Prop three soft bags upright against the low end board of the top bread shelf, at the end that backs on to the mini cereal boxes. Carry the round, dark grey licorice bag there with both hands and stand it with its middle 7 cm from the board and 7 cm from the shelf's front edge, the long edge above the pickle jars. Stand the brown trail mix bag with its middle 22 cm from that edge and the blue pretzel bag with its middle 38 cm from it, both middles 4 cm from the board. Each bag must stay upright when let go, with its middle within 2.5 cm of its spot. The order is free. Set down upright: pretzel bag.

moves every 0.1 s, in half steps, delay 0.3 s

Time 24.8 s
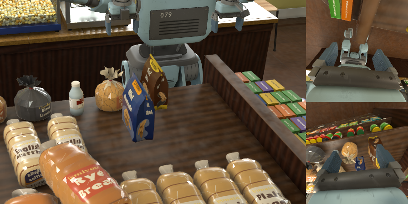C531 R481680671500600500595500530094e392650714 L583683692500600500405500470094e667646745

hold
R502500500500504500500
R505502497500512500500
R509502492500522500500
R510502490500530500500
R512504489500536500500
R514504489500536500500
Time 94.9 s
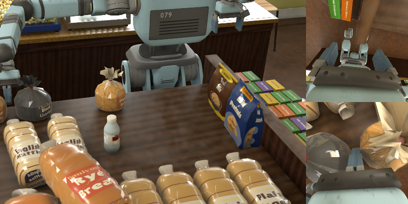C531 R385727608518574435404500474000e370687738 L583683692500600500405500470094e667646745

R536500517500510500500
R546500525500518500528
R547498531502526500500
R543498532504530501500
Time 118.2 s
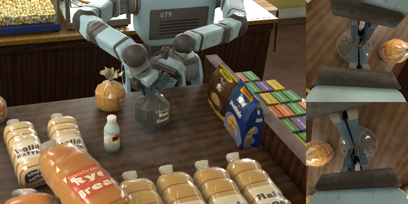C531 R509704601528591532575500434015e447671674 L514703608451567445425500566002e596684714

R500498500500500500497
hold
R500496502502500498497
hold
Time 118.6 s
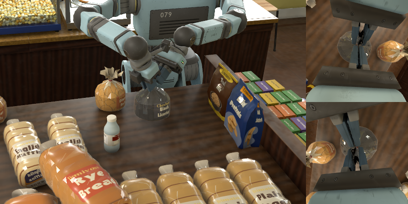C531 R509700602527591531575500434013e447669674 L514698608451567445425500566002e595682714

hold
hold
R502498502500500500497
R500498502500500500506
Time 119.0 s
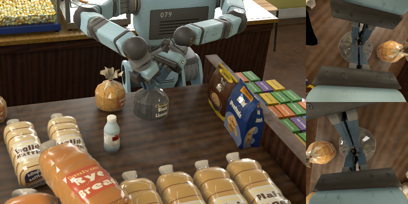C531 R509700602528591532575500434010e447669674 L514698608451567445425500566002e595682714

R500498502500500500506
hold
R500500500500500500506
R500500500500500500506
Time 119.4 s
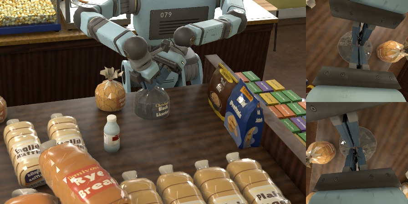C531 R509700602528591532575500434008e447669674 L514698608451567445425500566002e595682714

R500498502500500500506
R506496511500502500500 L504498509498502500500
R511496526500506500500e473490508 L511496522498506500500e543498500
R521492543500512500500 L520496539500512500500
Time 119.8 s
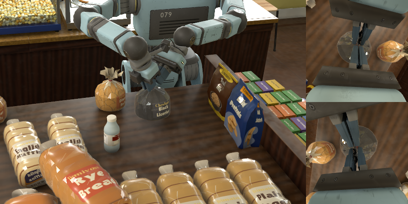C531 R509700601528591532575500434009e447669674 L514698608451567445425500566002e595682714

R526488556500516498500 L529492551500516500500
R529490562500518498500 L532492557500518502500
R529490563502520500500 L532492559502520502500
R529490563502520500500 L530492559502520500500
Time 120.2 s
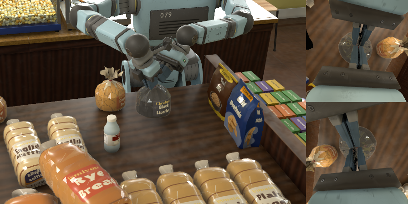C531 R511699606529591530572500430008e442668675 L517697612448567447428501570002e604682714

R530490565502518498500 L530492559500520500500e567504511
R530490565502518498500 L530492559500520500500
R530490565500520500500e473482516 L532490559500520500500
R531492563500518500500 L532492559500522500500
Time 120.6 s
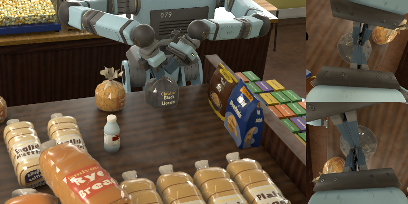C531 R517697620533591525560500420008e432666679 L524696625441567455439500579000e621685715

R531492563502518500500 L532494559500522500500
R533492563502518500500 L532494559500520502500
R533494561500518500500 L534494556500518502500
R538496558500518498500 L538498556502518500500
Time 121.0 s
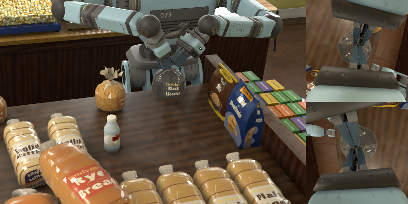C531 R524696635537591520548500412008e425663682 L531694638435567464451501587001e635687718

R542500557500516498500 L541500553500518500500
R547506552500514500500e516482499 L546506548500516500500e549516529
R554510544500514500500e525480493 L551512543500514500500e552516526
R558514535500510500500e534486489 L556516534500512500500e549520529
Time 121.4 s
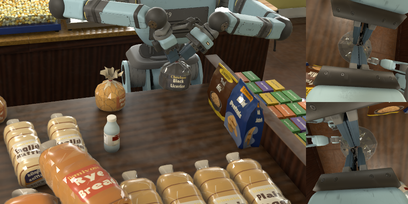C531 R531695648539591515535500406008e423661684 L539693651431567473464500593000e647691723

R561520528500506500500 L559522527502510500500e547524531
R559530521500506500500 L557532521502508500500e543526530
R554540516500506498500 L550540516500506500500
R539542510 L537546511
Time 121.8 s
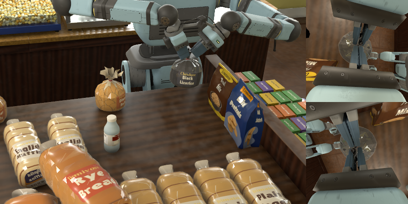C531 R542697658540591511526500403008e428658683 L551695660428567480474501596001e658695729

R522540506 L520544506500502500500
R509536502 L507538505
R502528502 L500530502
R502514500500500500500 L498518500
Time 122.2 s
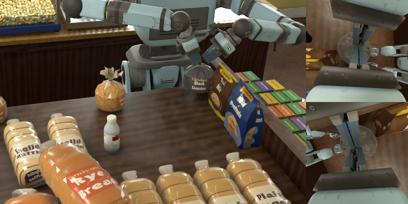C531 R554705662541591509522500402008e437659679 L562703664428567483478500597001e667701735

R502504500
hold
R500500500 L498502500
R500500500 L498502500
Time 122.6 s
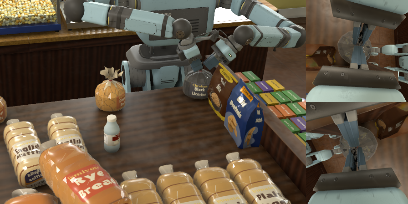C531 R555712663541591509522500402008e438661678 L563710664428567484478500598000e668705737

hold
hold
hold
hold
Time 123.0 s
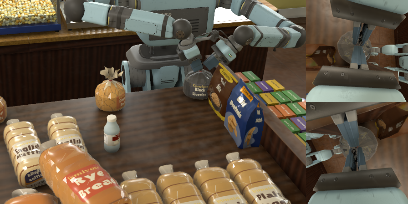C531 R555712663541591509522500402008e438661678 L563710664428567484478500598000e668705737

hold
hold
hold
hold
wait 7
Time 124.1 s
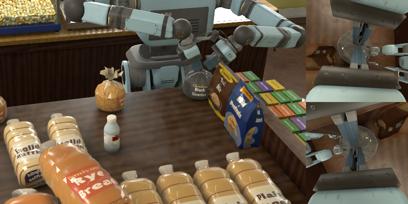C531 R555712663541591509522500402007e438661678 L563710664428567484478500598000e668705737

hold
hold
hold
hold
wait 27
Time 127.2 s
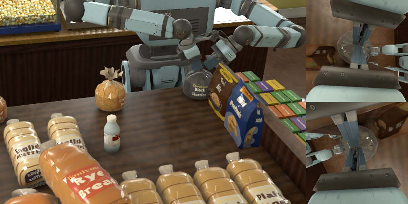C531 R555712663541591509522500402007e438661678 L563710664428567484478500598000e668705737

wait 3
R502500500500500500540 L498500500500500500540
R502500500500500500540 L498500500500500500540
R500500500500500500540 L498500500500500500540
R500500500500500500540 L500500500500500500540
R500500498502500500530 L500500498500500500524
R500500498
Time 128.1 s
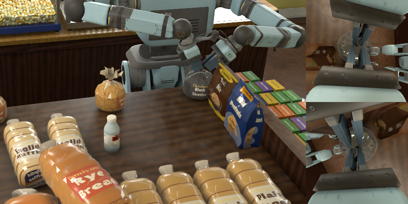C531 R555712663541591509522500402015e438661678 L563710664428567484478500598023e668705737

R500502498500500500500
hold
hold
hold
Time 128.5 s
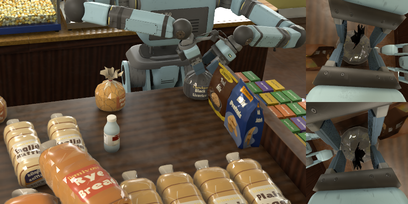C531 R555712663541591510522500402066e438661678 L563710664427567484478500598066e668705737

hold
hold
R498490500 L504494501
R492470500 L513476503
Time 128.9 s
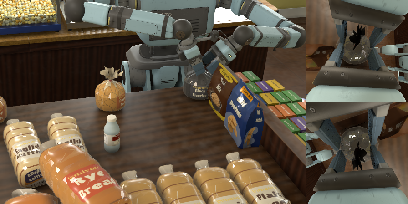C531 R555712663541591509522500402066e438662678 L563710664427567484478500598066e668705737

R483446497500500500514e484474511 L526454507500500500514
R472424493e477466517 L539432510
R461412488500502500528 L549420512500500500528
R449420471500506500500 L556418513e528460519
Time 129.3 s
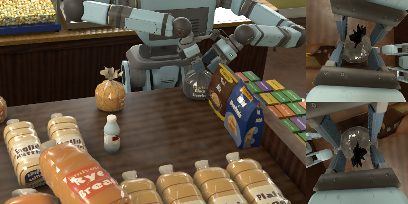C531 R554709662541591509522500402066e438660679 L564708664428567484478500598066e669704737

R441442451500512500500 L553426512e526460519
R437470429500518500500 L542444508
R435492413500524502500 L527464505
R439502408500526502500 L512484500
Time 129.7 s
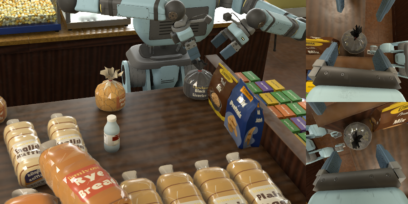C531 R546691659541591508520500402094e431654683 L575691667428567483478500598094e674696741

R441506408500526500500
R441508408500526500500e487506505
R441508408498526502500e493502504
R441504410498526500500e496504501
